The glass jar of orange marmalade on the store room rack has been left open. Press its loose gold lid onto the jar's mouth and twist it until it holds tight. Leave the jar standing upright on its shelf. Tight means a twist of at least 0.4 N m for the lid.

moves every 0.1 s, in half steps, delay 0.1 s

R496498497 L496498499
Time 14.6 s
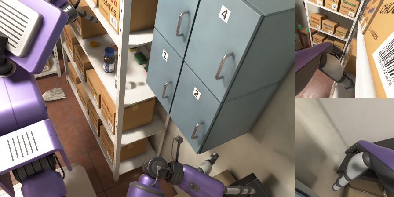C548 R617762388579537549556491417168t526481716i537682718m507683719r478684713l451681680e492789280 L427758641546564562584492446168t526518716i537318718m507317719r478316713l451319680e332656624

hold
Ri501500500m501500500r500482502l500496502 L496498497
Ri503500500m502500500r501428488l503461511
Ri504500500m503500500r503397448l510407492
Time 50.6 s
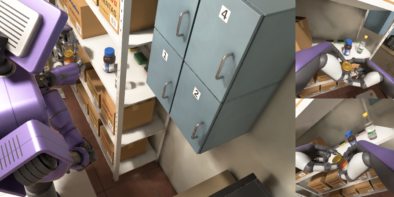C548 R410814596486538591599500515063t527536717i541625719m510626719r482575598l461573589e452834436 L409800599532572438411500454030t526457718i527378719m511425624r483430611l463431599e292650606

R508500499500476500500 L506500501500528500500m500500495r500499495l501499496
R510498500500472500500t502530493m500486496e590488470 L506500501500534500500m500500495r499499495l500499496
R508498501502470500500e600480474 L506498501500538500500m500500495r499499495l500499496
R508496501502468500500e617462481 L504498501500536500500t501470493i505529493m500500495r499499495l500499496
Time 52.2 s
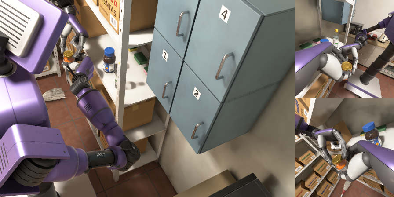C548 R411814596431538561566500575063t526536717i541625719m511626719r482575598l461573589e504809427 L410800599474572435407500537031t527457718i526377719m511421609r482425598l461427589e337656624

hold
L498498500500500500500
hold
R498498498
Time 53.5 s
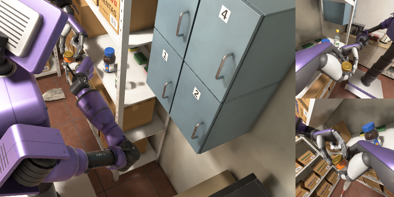C548 R412815596431538562567500575063t526536717i541625719m511626719r482575598l461573589e504809427 L410800599477572435406501534040t527462718i526371720m511421610r482425599l461427590e334656623

R491498492500522500500 L492496499500480500500t499505500i500496499m500501510r500502506l501502506e502502500
R483496491502534500500 L486496500500462500500i499500500m499500511r500503510l502505506e484490489
R483498491502542500500 L482496499500448500500i500502500m499501509r500502508l502504506e450486482
R481498493502544500500 L480496499500444500500m500501508r500501508l500500505e428490480
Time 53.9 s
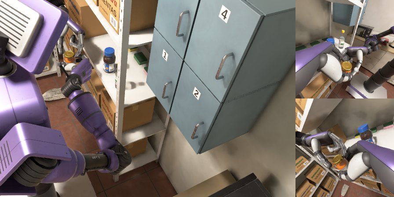C548 R412815596447538575582500558063t526536717i541625719m511627719r482575598l461573589e488823427 L410800599495572431400500507046t526467718i526368719m511423625r482430610l462432598e324652619

R479498494500544500500 L480498497500446500500m500500503l501499505e427492478
R482498497500538500500 L487498496502456500500m500501503r500500503l501500503e440496480
R488498498500530500500 L489498494502468502500r500500502l501500502
R494498499500518500500 L493498495500482502500l501500502
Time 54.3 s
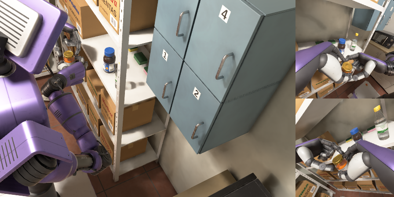C548 R411815596470538587594500533063t526536717i541625719m511627719r482575598l461573589e466832432 L409800599521572434404501472045t526467718i526369719m511424629r482430615l462431603e304649611

R494496497500508500500
R498498500 L498498500500502502500
L498498500
hold
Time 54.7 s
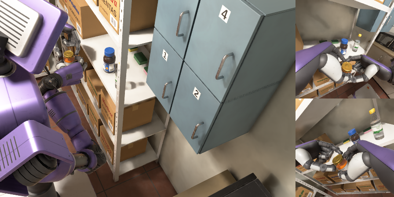C548 R411815596473538588596500529063t526536717i541625719m511627719r482575598l461573589e463832433 L409800599522572434405500469045t526467718i526369719m511424630r482429616l463431604e303649610

R497496495t504530494
hold
R497496495
hold
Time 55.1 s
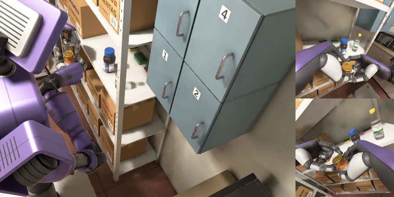C548 R411815595473538588596500529063t526536717i541625719m511626719r482575598l461573589e463832433 L409800599522572434405500469045t526467718i526369719m511424630r482429616l463431604e304649610

R496496497
hold
hold
L497500495t500492500i500504500
L497500493
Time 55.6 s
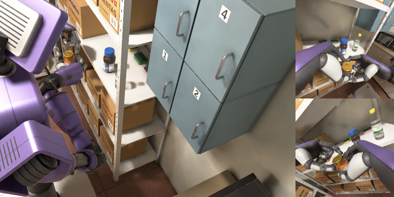C548 R410814595473538588596500529063t526536717i541625719m511626719r482575598l461573589e463832433 L409800599522572434405500469045t526467718i526369719m511424630r482429616l463431604e304649610

L497498493t500493500i500504500
Lt500494500i500504500
Lt500494500i500504500
Lt500499500
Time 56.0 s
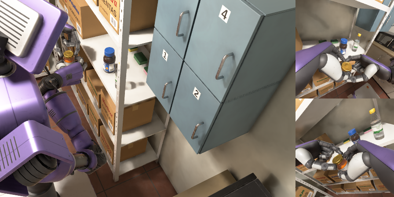C548 R410814595473538588596500529063t526536717i541625719m511626719r482575598l461573589e463832433 L409800598522572434405500469034t526459718i527373719m511424630r482429616l463431604e303649610

Li499504500
Lt501492499i500504500r500500499l500500499
Lt501480496i501514497m500499496r500500495l500500496
R498496498502498500500 L496500497502502500500t502469493i503524494m500501494l501499495
R498496498502492500500 L498500500502508500500t502468492i503528493m500501494r500500495l502499496
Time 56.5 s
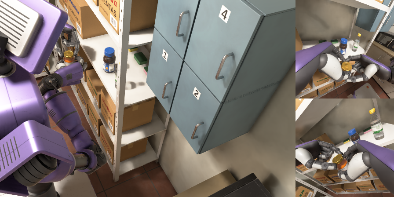C548 R410814595473538588596500530063t526536717i541625719m511626719r482575598l461573589e463833433 L409800598521572434405500469030t526456718i527376719m511424627r483430613l462431602e304649610

R500496498500486500500 L502498500500518500500m500500494r500500495l502499496
R504496501500478500500e572478483 L506498501500526500500m500500494r500499495l501499496
R506498501500474500500 L506500501500532500500m500500495r500499495l500499496
R506496501502470500500e593466479 L506500499500536500500m500500495r500499495l500499496
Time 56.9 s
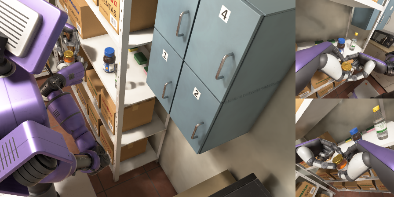C548 R411815596463538585592500540063t526536717i541625719m511626719r482575598l461573589e474830430 L409800599511572432401500484029t526455718i526376719m511425619r483429607l463430596e313649614

R504496499502470498500e606446487 L505498497500536500500m500500495r500499495l500499496
R504494499500474500500e610430498 L506498499500530498500m500500495r500499495l500499496
R504494501500476500500 L506498499500526498500m500499496r499499496l500499496
R502496500500478500500e572448494 L502498498500522498500m500498497r499498497l500499497
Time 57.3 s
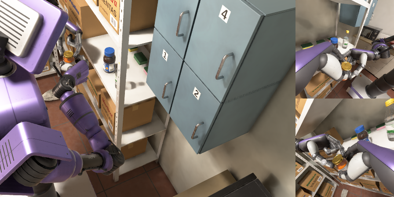C548 R411814596447537576582500557063t526536717i541625719m511626719r482575598l461573589e492819428 L409800599493572431400499510029t528456718i526376719m511425613r483428601l462428591e326652619

R500496500500482500500 L501498496498520498500
R502496498498484498500 L503498496500518498500t498469492m500498498r499497499l500499499
R500496500498486498500 L501500496500516498500
R500496500500486500500 L499498496500514498500
